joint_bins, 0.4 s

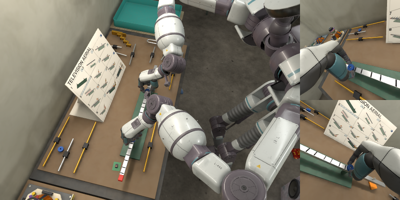R joints 115 42 -112 130 43 -90 120, 594 -117 103, 1 0 -100, 90 -43 0, 7, tips 11 38 152, 26 74 154, 9 56 78. L joints 107 47 -100 117 41 -83 100, 698 164 104, 0 0 -100, -92 -38 0, 13, tips 22 -33 153, 23 -79 155, 9 -54 93. Torso joints 468. Base. Camera 730 688 1119, -11 -58 -80, -99 13 5

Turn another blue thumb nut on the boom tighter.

128 128 128 128 128 128 128 0 130 129 127 128 128 128 128 128 128 128 128 128 128 128 128 128 0 130 110 123 131 145 122 128 128 126 128 128 128 128
